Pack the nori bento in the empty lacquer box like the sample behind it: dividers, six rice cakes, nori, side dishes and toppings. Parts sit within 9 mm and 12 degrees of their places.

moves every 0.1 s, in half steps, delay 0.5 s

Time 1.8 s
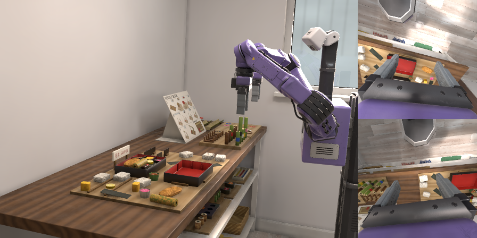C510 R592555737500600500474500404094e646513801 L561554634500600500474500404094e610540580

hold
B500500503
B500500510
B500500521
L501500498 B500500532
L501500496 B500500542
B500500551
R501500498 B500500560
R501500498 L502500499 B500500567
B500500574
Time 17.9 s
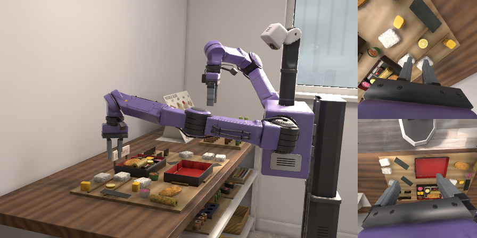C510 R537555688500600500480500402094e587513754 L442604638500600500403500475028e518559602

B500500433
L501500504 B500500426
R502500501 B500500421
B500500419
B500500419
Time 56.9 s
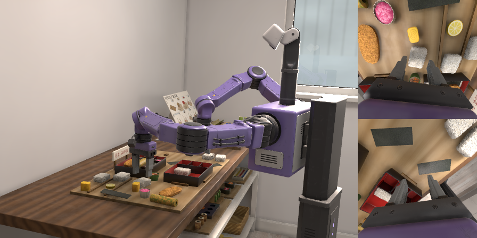C510 R535614712499600500590501543053e599528758 L469620638500600500417500556053e512566566

R540534554501532498500
R520526528
hold
R501504502502502499500
R500500500
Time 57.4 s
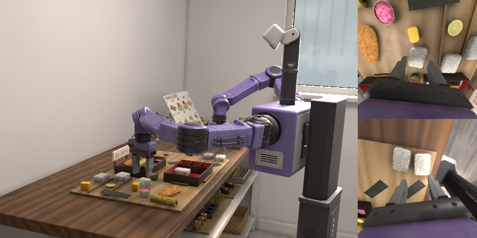C510 R552616736499600500600501495053e620528770 L470620638500600500417500556053e512566566

hold
hold
L500518500500506500500
L501534498500512500500
L502542499500512500500
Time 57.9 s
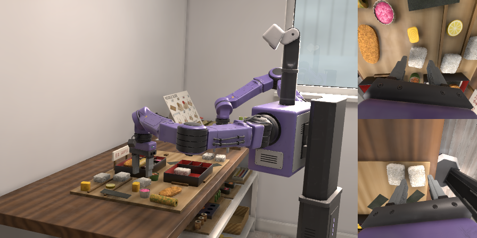C510 R556620741500600500599500485053e626530773 L470620638500600500417500556053e512566566

L501538498
L500524500
hold
L500502500
hold
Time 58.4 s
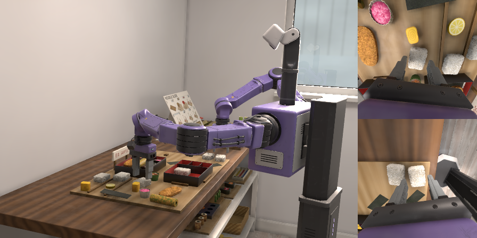C510 R556620741500600500599500484053e625530773 L470624638500600500420500560053e512567566

L500500500500500500497
L500500500500500500496
hold
L500500500500500500497
hold
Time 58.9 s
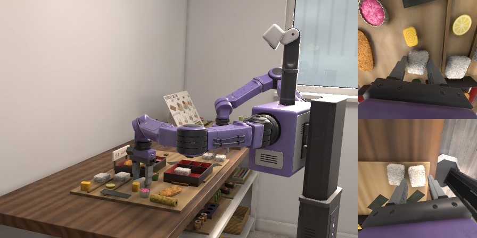C510 R556620741500600500599500484053e625530773 L470627638500600500421500561053e512567566

L500498500500500500497
hold
hold
hold
L502500501500500500497
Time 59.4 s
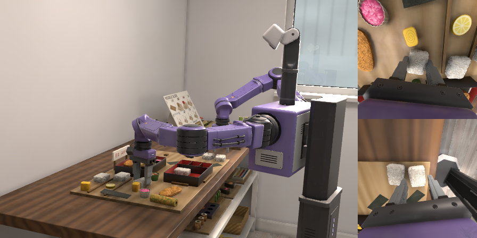C510 R556620741500600500599500484053e625530773 L470627638500600500421500561046e512567566

L502500501500500500509
L500500500500500500497
hold
hold
hold
hold
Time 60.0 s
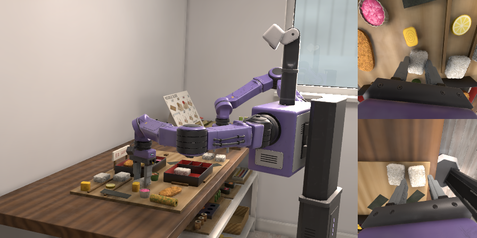C510 R556620741500600500599500484053e625530773 L470627638500600500421500561043e512567566

hold
R500500500500500500497 L504482501500504500500
R500500500500500500496 L513460507500514500500
L534426519500538500500
R502500501500500500497 L559406534500566500500e497486503
L586418550500596500500e494488509
R502500501500500500505 L604446560499618502500e487496517
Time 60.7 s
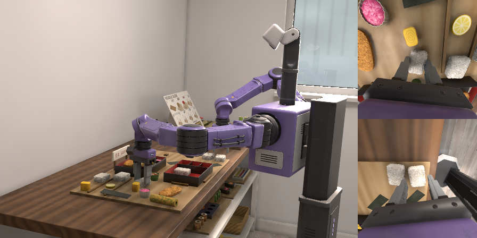C510 R556620741500600500599500484053e625530773 L470627638500600500421500561040e512567566

L615478565498628499500
R498500499 L613494565498628499500
R496504491500506500500 L595500554499610498500
R494510482498510499500 L574504542501584498500
R497522481498510499500 L545524524501550498500
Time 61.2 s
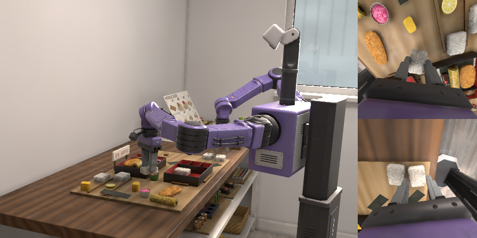C510 R556620741500600500599500484046e625530773 L480612644500600500451500587040e512565567

R497532487500508500500 L522548512
R498536493 L507568504500508500500
R499532498 L502574501
R500520500 L500562500
R502510501500500500497 L501544498e503520495
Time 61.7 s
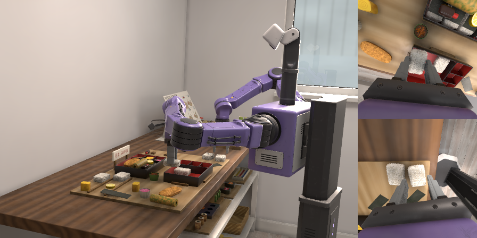C510 R555621740500600500598500481051e623530773 L500611656500600499529501596040e508565573

R502502501500500500496e501496498 L500524500
hold
R500498500500498500497
hold
hold
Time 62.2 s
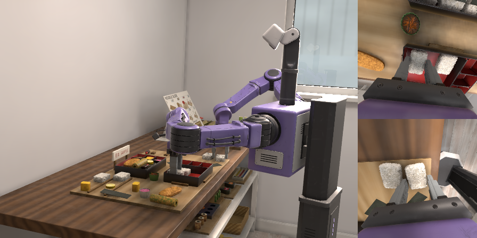C510 R555627738500600500598500478051e620532773 L502624657500600499535501594040e508569573

hold
R500500500500500500497
R500500500500500500496
hold
hold
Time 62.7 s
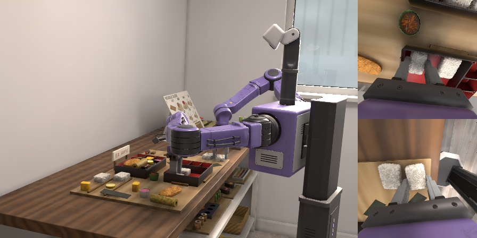C510 R555627738500600500598500479044e620532773 L502626657500600500535501594040e508570573

L500500500500500500507
hold
hold
hold
hold
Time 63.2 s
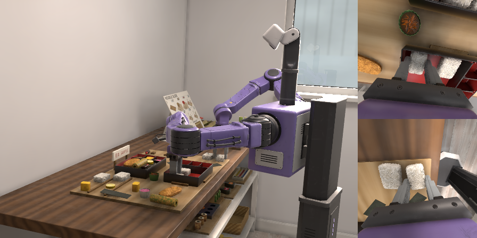C510 R555627738500600500598500479041e620532773 L502626657500600500535501594040e508570573

hold
L500492500
L500482500
L500474500
L499472502
L505478514
L509486527501500498461
L516492541
L518498550
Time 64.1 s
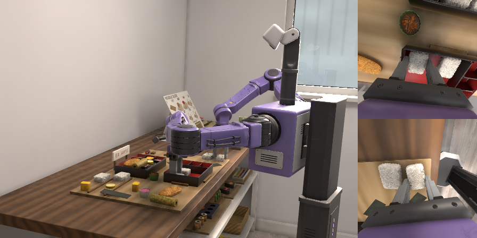C510 R555627738500600500598500479041e620532773 L502624656500600500535501594047e508569573

L516502543e479504542
L510508532e486508529
L506518516e495512511
L503526505e498512506
L502526501
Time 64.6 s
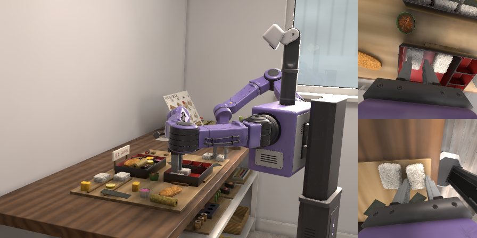C510 R555627738500600500598500479041e620532773 L503621661500600500535500594006e505567578

L500522500
L500514500
L500508500502500501516
hold
hold
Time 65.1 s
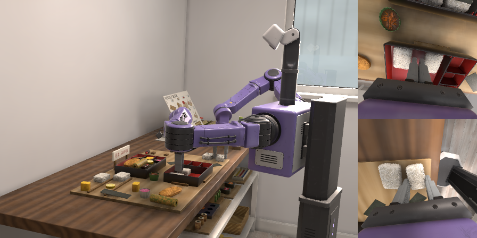C510 R555627738500600500598500479041e620532773 L505624666500600500535500594006e503569582

hold
L500500500500500500508
hold
L500500500498500499506
hold
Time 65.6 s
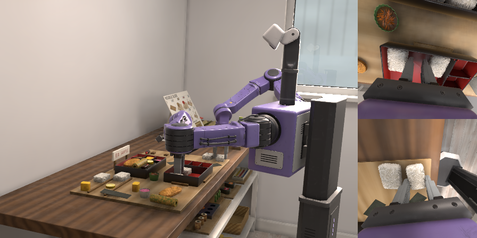C510 R555627738500600500598500479041e620532773 L505626666500600500535499594022e503570582

hold
hold
R500484500 L500480500
R499464498 L500456500
R493430486499492502500 L498424499502498501500
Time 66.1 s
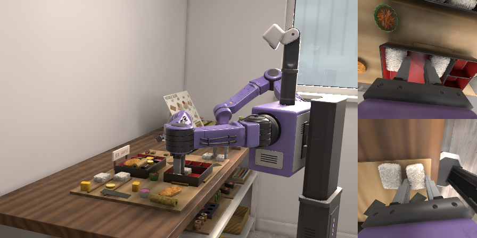C510 R555627738500600500598500479041e620532773 L505626666500600500535500594036e503570582

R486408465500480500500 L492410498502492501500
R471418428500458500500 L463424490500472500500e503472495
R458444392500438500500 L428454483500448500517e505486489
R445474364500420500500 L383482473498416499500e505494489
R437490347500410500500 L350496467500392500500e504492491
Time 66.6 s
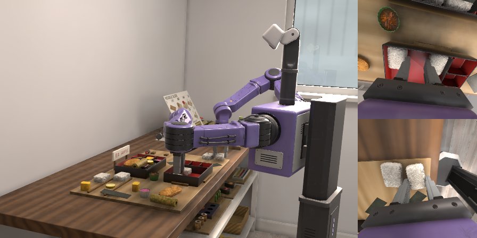C510 R555622738500600500598500480041e622530772 L505620666500600500534500594036e503567582

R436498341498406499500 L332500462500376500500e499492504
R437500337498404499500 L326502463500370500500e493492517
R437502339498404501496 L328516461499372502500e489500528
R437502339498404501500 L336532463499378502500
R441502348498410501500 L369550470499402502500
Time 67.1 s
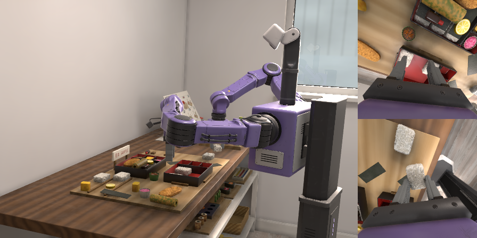C510 R546610717500600501597500524041e609524762 L489610663500600500493500600053e504563580

R445500362498420501500 L404556479499430502500
R460502399498440501500 L449544489499460502500
R474506433498462501500 L476522496
R487530470499480502500
R495554488
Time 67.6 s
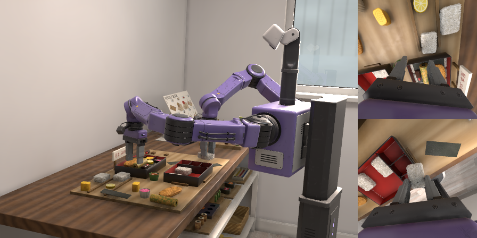C510 R533610683500600501560499580039e586528742 L454614655501600500418501558053e502563586

R498570499
R499570502e483528495
R500556500e487522495
R500540500e491516496 L502500501
R502522501e494510498
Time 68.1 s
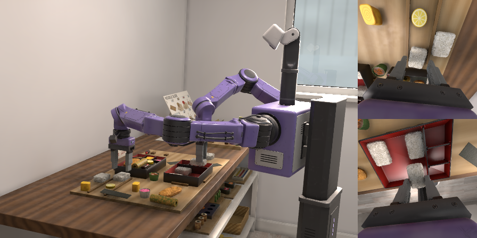C510 R527614669500600500534500594039e578533731 L448620653500600500409500542053e501564589

Re498504499
hold
hold
hold
hold
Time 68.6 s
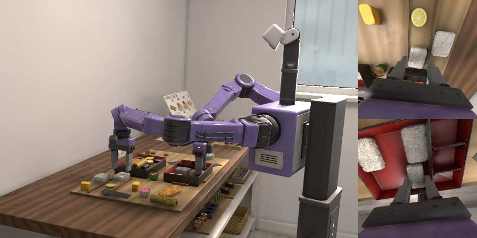C510 R527625669500600500534500594039e575537730 L448620654500600500409500542053e501564589

R500500500
hold
hold
hold
R500500500500500500509
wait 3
R500494500 L500504500
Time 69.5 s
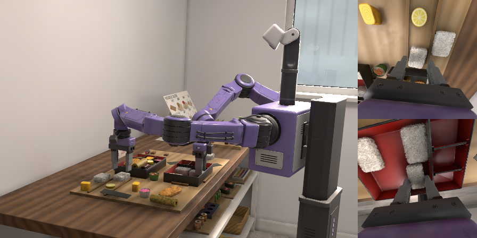C510 R527625669500600500534500594039e575538730 L448620654500600500409500542053e501564589

R499480502 L501518502500504500500
R499462502 L501530502
R501444502 L501534502500504500500
R503440511500494500500 L500528500
R507456535500482500500 L500518500
R513478570501464498506 L500508500500500500497
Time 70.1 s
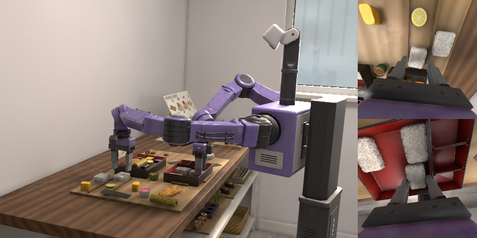C510 R527624669500600500534500594048e575537730 L448621654500600500410500543053e501564589

R521494609501442498500 L499502502500500500496
R526498639501426498500
R531500657500416500500 L501498502500500500497
R532500663500412500500 L502498501
R533502666501410498500e589496596 L502498501499500502497
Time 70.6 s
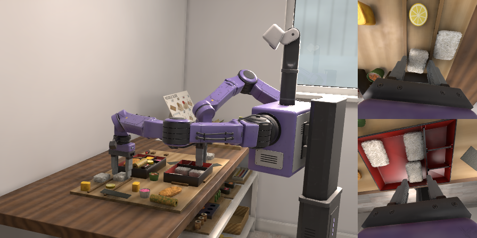C510 R528615674499600500526500597054e579532735 L448626654500600500410500544052e501566589

R531500665501410498500
R531500665501410498500
R532502663500412500500 L501500498500500500500
R531506659502414501500 L500500500500500500497
R527514641502424499500 L500500500500500500496
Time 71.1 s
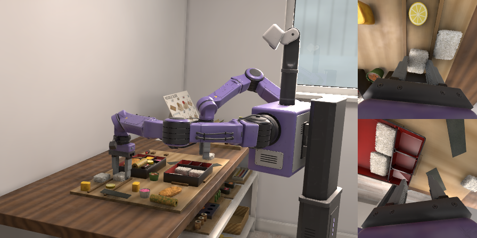C510 R534615705499600500468500595054e594532757 L448626654500600500410500544045e501566589

R521528611502440499500
R514534574501460498500
R506528539
hold
hold
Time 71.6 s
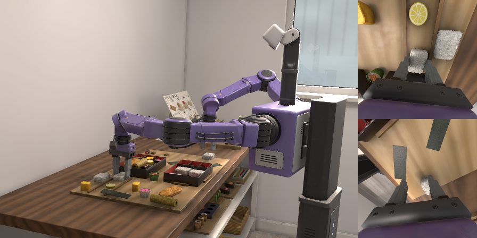C510 R539615735499600499422500562054e610533769 L448626654500600500410500544042e501566589

R500500500502500501500
hold
hold
L500486500
L502466501500502500500
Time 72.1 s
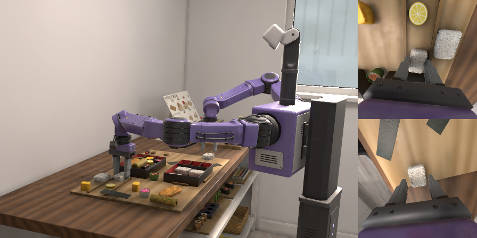C510 R542620748500600499410500543054e616537774 L448626654500600500410500544040e501566589

L510428503500508500500
L526400505500518500500e504470491
L559396511500542500500e510470478
L594414519500568500500e512480470
L630446526500594500500e513490466
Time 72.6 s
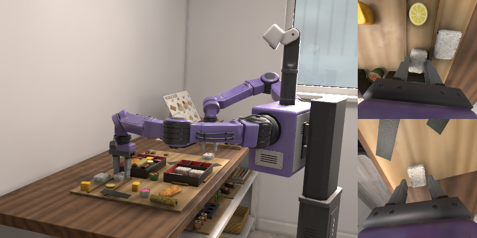C510 R542620748500600500409500543054e616537774 L448624654500600500411500545041e501565589

L649472531499608498500e512500468
L661492534499616498500e508508477
L663498534499618498500
L661502534501616498500
L651502531500610500500
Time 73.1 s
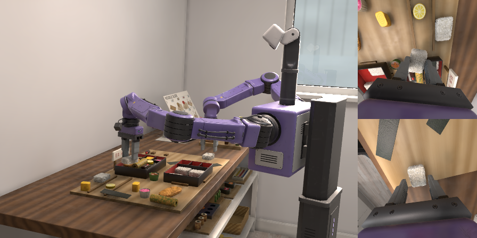C510 R542620748500600500410500543054e616536774 L461606657499600501430499572041e503560584

L622506524501590498500
L589516517499564498500
L551546509499536498500
L523576506e496538501
L508584502
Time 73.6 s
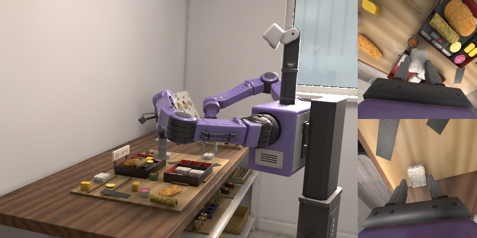C510 R542620748500600500410500543054e616536774 L494605664499600500505500600040e504561581

L502574501
L500552500
L502536501
L500520500
hold
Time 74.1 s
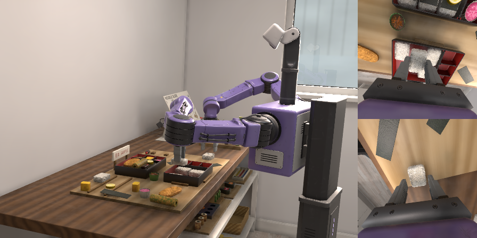C510 R542620748500600500410500543054e616536774 L505615666500600499534500594040e503566583

hold
hold
hold
L500498500500500500508
hold
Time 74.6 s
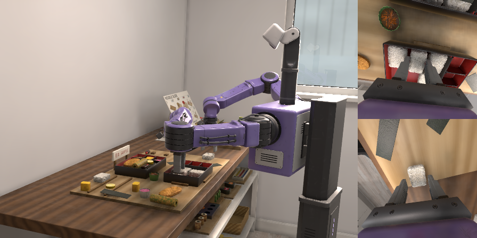C510 R542620748500600500410500543054e616536774 L505623666500600500534500594041e503569582

hold
hold
L500490500
L500474500
L488452497500494500500
L469430492500482500500
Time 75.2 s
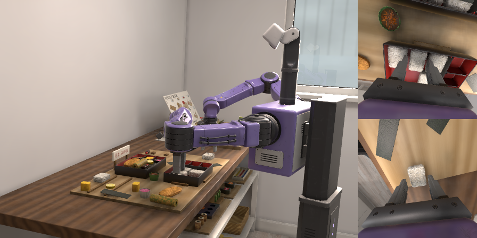C510 R542620748500600500410500543054e616536774 L505623666500600500534500594048e503569582

L432432484500460500505e505478487
L395450475500438500500
L364478466500420500500
L344492463500410500500
L338500462500404500500
L336500461500404500500e493498519
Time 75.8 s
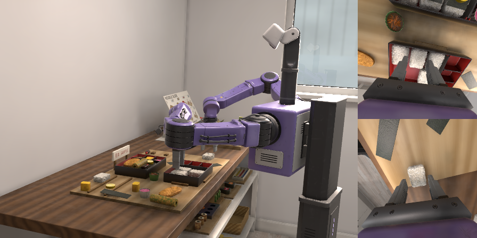C510 R542620748500600500410500543054e616536774 L502615666500600500529500596048e503564581

L336500461499402502500e487496534
L336500461499404502500e484498545
L338510462499404502500e480498561
L344530463499408502500e478504575
L368546467499420502500e480516575
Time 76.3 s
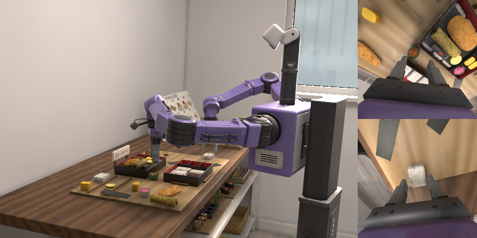C510 R542620748500600500410500543054e616536774 L473610659501600500470500595053e504563582

L399556476499440504500
L438548486499464504500
L469532494499482504500
hold
hold
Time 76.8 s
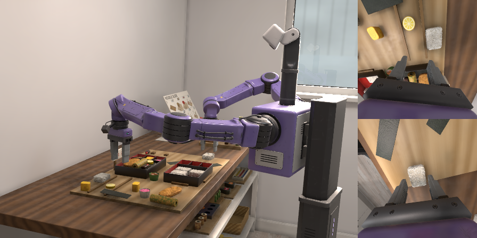C510 R542620748500600500410500543054e616537774 L440612651502600501416501554053e499563595

hold
L500500500
hold
hold
L499516502
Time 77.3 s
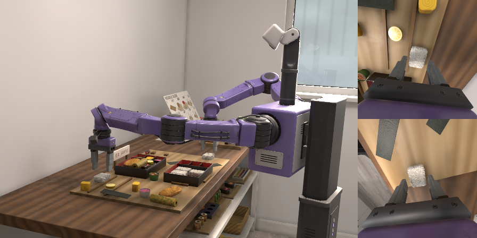C510 R542620748500600500410500543054e616536774 L429620648500600500406500535053e498566601

L499532502
L500542500
L500540500
L501526498
hold
hold
